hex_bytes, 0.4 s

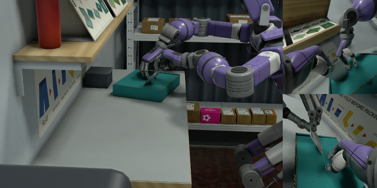R 50 587 1944, 1 100 -5, -90 -2 -44, 20, tips 14 29 125, 21 64 125, 4 63 125, -13 65 121. L 84 515 1843, -58 72 38, 60 69 -40, 0, tips 15 -42 124, 19 -52 125, 5 -52 123, -12 -47 120. Base. Camera 655, 0 33 94, 100 -1 0

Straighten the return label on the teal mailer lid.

800800800800800800C4480080080080080080080880E8008008008008097A27C387880B7F7FFF8047E67F380380D7F37FF80F7FD800800800800800800
